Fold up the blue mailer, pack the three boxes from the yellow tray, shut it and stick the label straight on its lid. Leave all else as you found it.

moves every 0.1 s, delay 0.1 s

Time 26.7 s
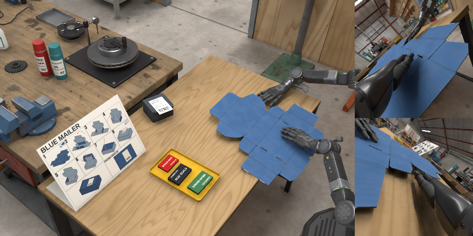C543 R627835628469593482416464458029t556604574i526642598m505654602r483642602l460623585e722774611 L646835555484595528548532418030t555396574i527357597m504345600r482355597l460378587e664807442

Lm500501501r501501502
Ri501502499 Li500501502r501501502l500499498
Lm500503503r501502503
Ri501502497 Li500502503m500504504r500503503l500499498
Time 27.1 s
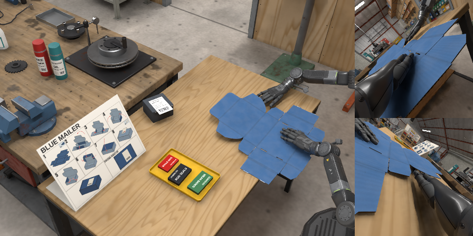C543 R627835628469593482416464458029t556604574i526642598m505654602r483642602l460623585e722774611 L645837555482594530547535419032t555396574i527355595m504344599r482353595l460378587e665807442

R499497498498499501500i501502498m500501499 Li500501502l500499497
R495493496493496505500m499500500 Li500501501m500502502r500503503l499498496
R493488491490493508500i501503497 Li500501501m500504503l499498496
R496482487490492508500 Li500502502m501503501r501502503
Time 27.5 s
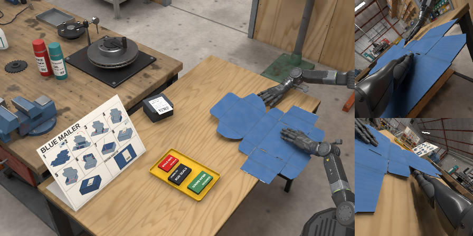C543 R626834627467592477418460458030t556604574i527643598m505654601r483642602l460623585e719774609 L645837555482594530547535419031t555396574i527356596m504345601r482355596l461379587e665807442

R503477483493491506500i501503496 Li500501501m501504502r501502503l500501500
R511471478495489505500i502503497 Li500502502m501502501
R518469473497488503500 Li500501500m501504503l500499498
R522472469498489502500i504503496 Li500502501
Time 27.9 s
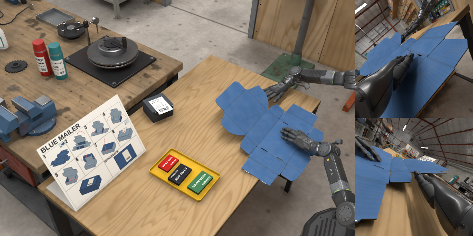C543 R626825620463585463428448454029t556604574i524643598m504654602r483642602l460623585e718774609 L645836555482593531547536420030t555396574i527357597m504345598r482354596l460380588e665807441

R526479467499490502500i505503496e540500515 Li500501500m501504504l500498497
R529484466498492502500i506502496e542499513 Li500501499m501504505l500497496
R533488466500495503500i506502497 Li500501499
R534494469504498506500i505501498 Li500500498m500504505r501504504l500497496
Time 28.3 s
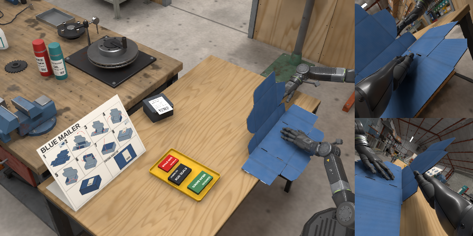C543 R637816607466583456436446446030t556604574i525645596m504654602r483642602l460623585e735774615 L645836555482593531547536420030t555396574i527357597m505346599r482354596l460379588e665808441

R534500472508501509500 Li500499497m500504505
R531507475511503511500i504499500 Li500499496m500500501r501503504l499498497
R528512478513504512500i503500500 Lr501503504
R526516479514504512500e540496497 L500504498i501498495m500502503
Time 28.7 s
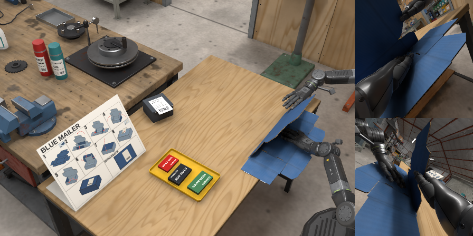C543 R650816596457583465440445442030t556604574i528645594m504654602r483642602l460623585e757774617 L645837555482594530547535419031t555396574i527355596m505346600r482355597l461378587e665808441

R522515483512503510500i502501499e531497496 Li500500499m500503504r501505505l500499498
R512509490506502506500i502499501e516500496 Li500499501m500504505r501504504
R503503496502500502500 Li500502504m500505506r501504504l499498497
R499501499 Li500502504m499505506
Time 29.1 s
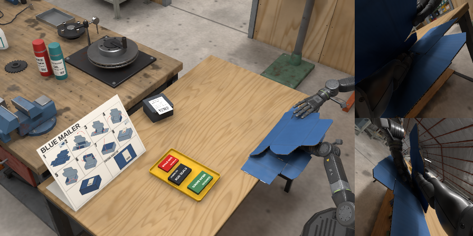C543 R658821590444581481444447437031t556604574i527647592m504654602r483642602l460623585e770773616 L646837555482594530547535419031t555396574i527354593m505345600r483355597l461379588e665807442

Ri503498503 Lm499506507r500504504l499498496
hold
Ri503496505 Ll500498498
Ri503495506 Li500501501r500504504
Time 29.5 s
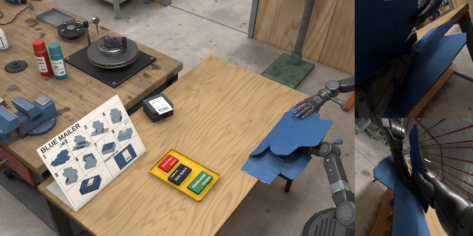C543 R658821590444581481444446436031t556604574i527647593m504654602r483642602l460623585e770773616 L646837555482594530547535419030t555396574i527356596m505346601r483355597l460378587e665807442

Ri503494507 Lm499506507l500500499
Ri503494507 Li500501501l500499499
Ri503494507 Lr500504505l500500499
Ri503494507 Lr500503504
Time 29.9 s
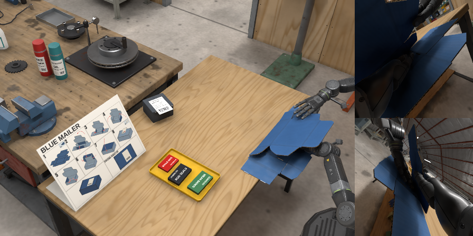C543 R658821590444580481445446436030t556604574i527645595m504654602r483642602l460623585e770773616 L646837555482594530547535419030t555396574i527356596m504346602r482356598l460377585e665807442

Ri502494507 Li500501501m499505506
Ri502494506 Lm499505505
Ri502494506 Lm499504505
Ri502495505 Li500501501
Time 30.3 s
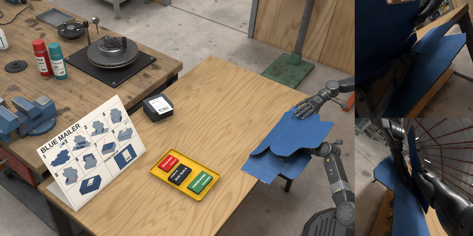C543 R658821590444580480445446436030t556604574i527644597m504654602r483642602l460623585e770773616 L646837555482594530547535419030t555396574i527356597m504346602r482355598l460378585e665807441

Ri502495505 Lm499504505
Lm499506506r501503503
hold
Lm500505505
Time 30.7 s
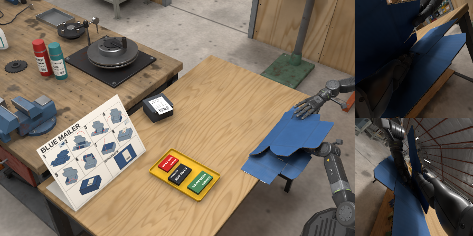C543 R658821590444580480445446436030t556604574i527644597m504654602r483642602l460623585e770773616 L646837555482594530547535419030t555396574i527356597m504346602r482355598l460378585e665807441

Lm500506505
Ri502494506
Lm499506506
Lm499507507
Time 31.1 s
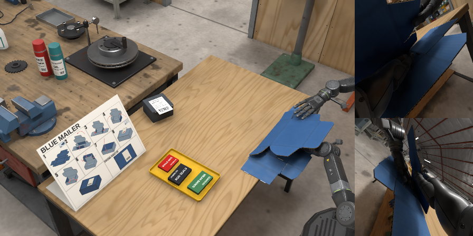C543 R658821590444580480445446436029t556604574i527643597m504654602r483642602l460623585e770773616 L645837555482594530547535419030t555396574i527356596m504346601r483355598l460378585e665807442

Ri501495506 Li500502502
R498501501
R491495506497498495500
R481486513491496491500 Lm499507507r500502503
R472483520488495488500
R470485521487495488500i500496504 Lm500507508
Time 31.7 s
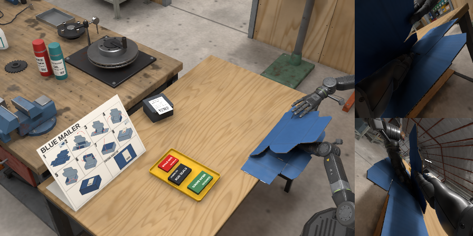C543 R655819592449582474444445438028t556604574i528641600m504654602r483642602l460623585e765773617 L646837555482594530547535419029t555396574i527357597m504347601r482355598l460378585e665807442

R470488521489496489500i500497503 Li499502502r500503503
R471493521492497491500i500498501 L500504498r500504504
R479497520495498493500i499500500 L500497497i499502502m499506507r500503503
R489498517i499503497 L499487496497499498500i500501502r500502501
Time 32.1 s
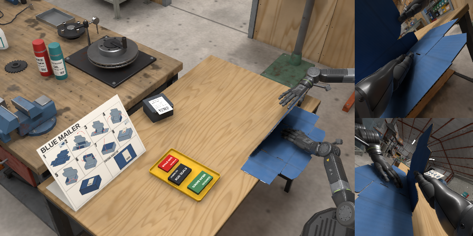C543 R644814601464583457439444444026t556604574i528637604m504654602r483642601l460623585e746775617 L645837555482594530547535419029t555396574i526357597m504347602r482356599l460378585e665807442

R501497518499500498500i500506494 L500482494498498498500i500499500
R511496520e502492505 L503482492499497499500i501498499m500501501r500498498
R520495527 L508488487m501496495r500497498
R525494532 L512493482500497500500i500499499m501495494r500498498
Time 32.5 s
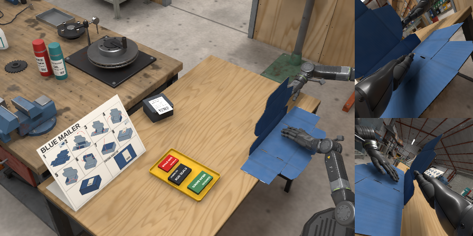C543 R643814609467583454437445445029t556604574i527642598m504654602r483642601l460623585e740773617 L646831553483594528550533420027t555396574i526357598m504352608r482357599l460378585e663807441

R525494528 L518497474500496500500i500500499
R521495518 L524499466500494500500i500500499m500498498e519505474
R520494507 L527501460500494500500
R521493498 L529501458500493500500
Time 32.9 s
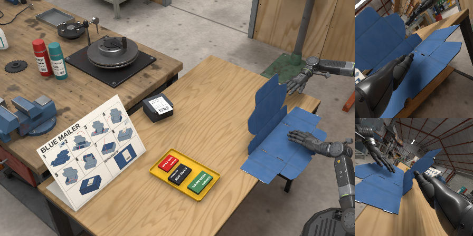C543 R653812620467583455437445445029t556604574i527643597m504654602r483642601l460623585e745770619 L652830543481594527554533423029t555396574i527357597m505347602r482355598l460378585e669809433

R526492487 L530501457499493500500
R532489480 L530500457499493500500
R534488476501500500500e545477505 L529501457500494500500
R532488474501500499500i500500499 L529501458500494500500e527492464
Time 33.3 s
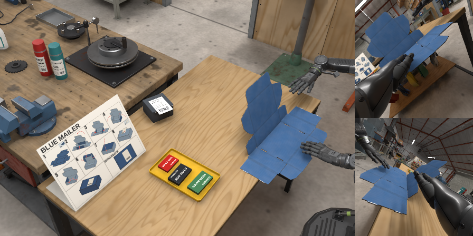C543 R663809617467583455437445445029t556604574i527643597m504654602r483642601l460623585e759767621 L664830525479594525562533429029t555396574i527357597m504347602r482355597l460378585e681810418

R523489474503499498500 L519501471499495500500e518493477
R512489476505499497500 L507501488e508498492
R499489476508498495500
R490490475511498492500
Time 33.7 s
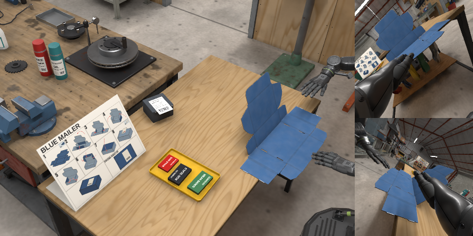C543 R674804606469586459436450442029t556604574i527643597m504654602r483642601l460623585e772756622 L673830513477594524566533433029t555396574i527357597m504347602r482355597l460378585e689807407

R483488474513498492500
R480488472515497491500
R478489472516497491500
R477489473516498491500
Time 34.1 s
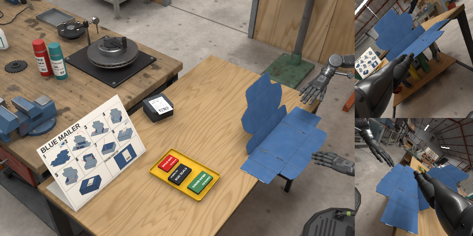C543 R669800596482595475434469432029t556604574i527643596m504654602r483642601l460623585e767755623 L672830513477595523566533433029t555396574i527357597m504347602r482355597l460378585e689807408

R484492482510499494500
R492496492504500498500
R499499499
hold
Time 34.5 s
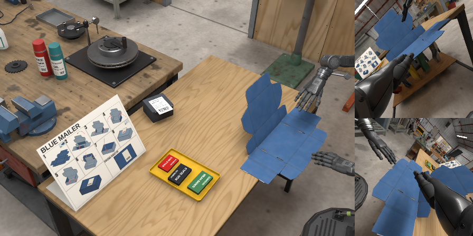C543 R662797589491599489433486427029t556604574i527643596m504654602r483642601l460623585e757757624 L672830513477595523566532433029t555396574i527357597m504347602r482355597l460378585e689807408

hold
hold
hold
R498500500
R497500500 L498500500
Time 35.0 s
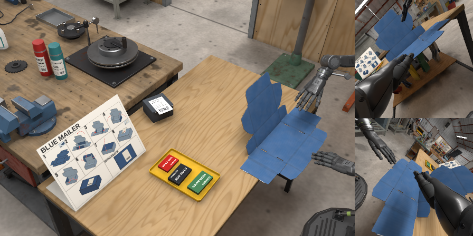C543 R663797589490599489433486427029t556604574i527643596m504654602r483642601l460623585e757757624 L672830513477595523566533433029t555396574i527357597m504347602r482355597l460378585e689807408

hold
hold
hold
Rt501499500i499500501r500501498
Rt515486508i498493508m500495504
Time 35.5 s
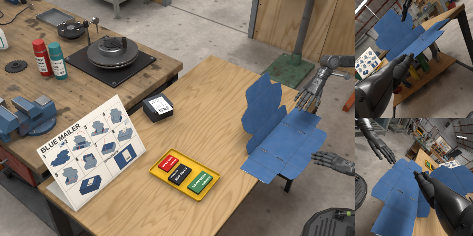C543 R662797589490599489433486427029t556604574i527643596m504654602r483642601l460623585e756757624 L672830513477595523566532433029t555396574i527357597m504347602r482355597l460378585e689807408

Rt523459526i497483517m500482514r501496503l501498503
Rt506430542i496474521m500466520r503482512l504495506
Rt465413542i496475517m500470515r504474515l508488513
Rt444425524m500473508r503477512l510485514
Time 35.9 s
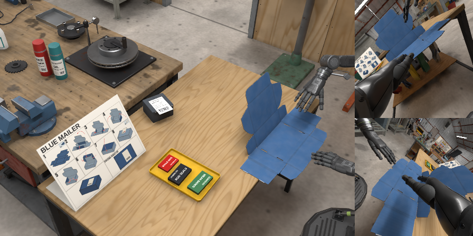C543 R662797589490599489433486427050t577565600i524627613m504633617r484634610l462620588e756757624 L672830513477595523566532433029t555396574i527357597m504347602r482355597l460378585e689807408

Rt453455505i499488505r501486506l507488510
Rt476479497r500492502
Rt489492498l501498502
Rl501500500 B500500499
